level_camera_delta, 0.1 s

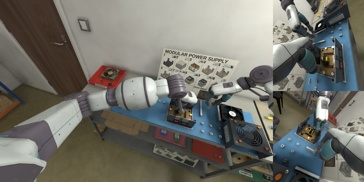R 439 563 408, -1 100 0, -95 -1 32, 0, tips 22 45 153, 24 75 155, 9 56 79. L 263 585 398, -8 97 21, -97 -3 -24, 24, tips 21 -27 153, 23 -89 155, 9 -54 93. Base. Head 14 48. Camera 1517, 0 75 67, 100 0 0

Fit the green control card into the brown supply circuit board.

R500500500t501508498i501493498m500500500 L499500499501496500501t500500500i500500500m500500499 B500500500
